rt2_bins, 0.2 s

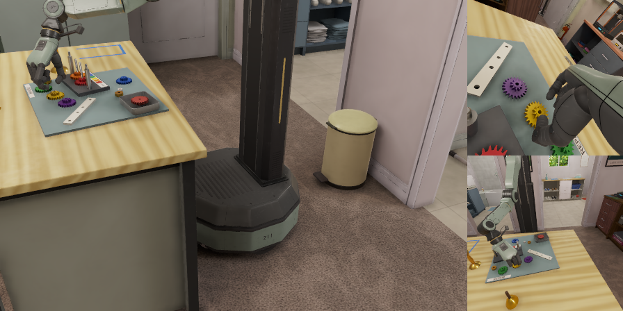R 704 -65 786, -6 5 -100, 75 66 -1, 22, tips 22 28 129, 23 85 130, 8 53 90, -13 48 79. Base. Camera 823 1520 1418, -40 -75 -52, -89 45 2

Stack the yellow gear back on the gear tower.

0 129 128 127 128 128 128 206 128 128 128 128 128 128 128 128 128 128 128 128 128 128 128
